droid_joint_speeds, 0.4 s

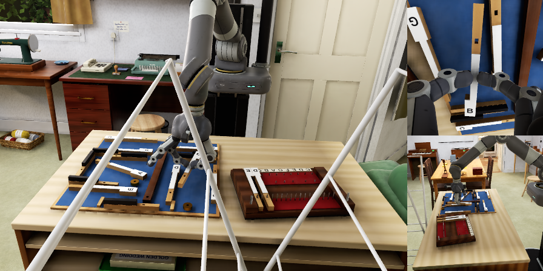R joints 20 48 15 82 -34 61 85, 685 -130 66, -1 -5 -100, -19 -98 5, 5, tips 0 -15 158, 30 113 166, 0 12 161, -30 108 170. Torso joints 787. Base. Camera 1553 -66 570, -91 -3 -42, -4 100 3

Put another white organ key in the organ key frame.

[-0.01, -0.01, 0.00, 0.01, 0.00, 0.00, 0.00, 1.00, 0.000, 0.000, 0.000, 0.000, 0.017, -0.013, 0.000, 0.000, 0.000, 0.000, 0.022, -0.017, 0.000, 0.000, 0.000, 0.000]
